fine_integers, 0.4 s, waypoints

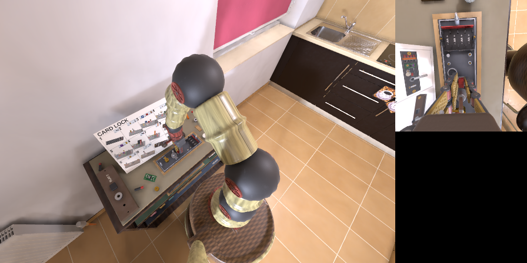R 448 57 46, 0 0 -100, -98 -21 0, 18. Base. Camera 37 158 901, 47 -26 -84, -49 -87 0
44806,5673,4568,-24452,19706,19,1753,0,0,0

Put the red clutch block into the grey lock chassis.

44796,5595,4824,-24495,19628,69,1907,4,-28,0
